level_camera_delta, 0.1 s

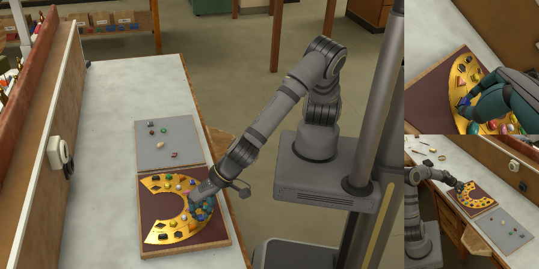R -24 777 743, -2 100 1, -99 -2 -16, 5, tips 13 26 104, 13 51 106, 5 37 55. Base. Camera 808, -1 57 82, 100 3 0

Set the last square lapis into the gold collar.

R499504499500500500495t500507498i501493498m500500500 B500500500
